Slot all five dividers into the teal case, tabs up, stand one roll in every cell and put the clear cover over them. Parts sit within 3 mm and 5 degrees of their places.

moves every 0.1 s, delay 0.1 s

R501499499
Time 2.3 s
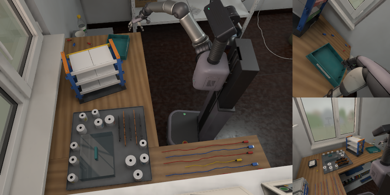C557 R482749563500600500400500508080t513490603i518589604m503590605r489590602e549675512

hold
Ri501500500r500491501
Rm501500500r500464495
Ri502500500m502500500r502446473
R500499499r502457456
Rr502480460
hold
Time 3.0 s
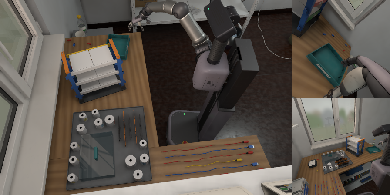C557 R482749563500600500400500508080t513490603i520589604m505590605r491536578e549675513

hold
R501497499r500500498
R501489499
R500478499
R500463499
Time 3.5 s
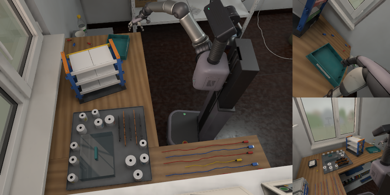C557 R482748564500600500400500508080t513489603i520589604m505590605r491533556e550675512

R500450500
R501441499
R501436499e504493490
R501435499
R500434499
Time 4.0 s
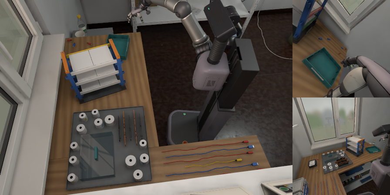C557 R482728564500600500400500508080t513489603i520589604m505590605r491533556e552672508

R501438499
R501444499
R501454499
R501465499
R501478498
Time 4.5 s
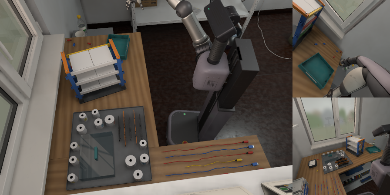C557 R481703564500600500400500508080t513489603i520589604m505590605r491533556e553671509

hold
hold
hold
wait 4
R501498498
hold
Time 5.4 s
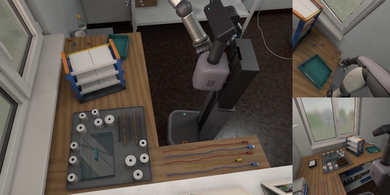C557 R482698564500600500400500508080t513489603i520589604m505590605r491533556e553672511

hold
hold
B501500501
B505500509
B512501524
B520502541
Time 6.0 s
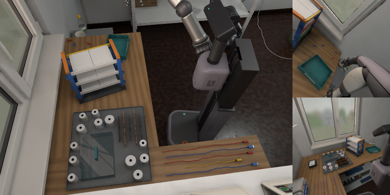C557 R480698562500600500400500507080t513489603i520589604m505590605r491533556e552672510

B527503554
B532503562
B534504566
B533504565
B529503559
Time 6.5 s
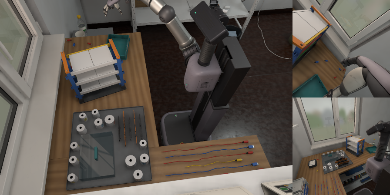C557 R444698533500600500401500487080t513489603i520589604m505590605r491533556e525672497

B523502548
B516502533
R504498501 B508501516
hold
hold
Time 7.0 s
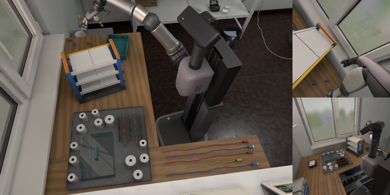C557 R421698506500600500404500472080t513489603i520589604m505590605r491533556e507672483

hold
hold
hold
hold
hold
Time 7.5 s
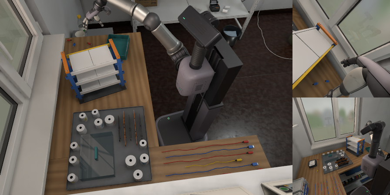C557 R422698507500600500404500472080t513489603i520589604m505590605r491533556e507672483

R501496499500496500500t500502501i500497501m500498500
R501493498500492500500t500510501i500487501m500490500
R502489496500486501500t500511501i500486501m500488500
R504485495500482501500t500513501i500489500m500488500
R506483491500478501500t500512500i500490500m500488500
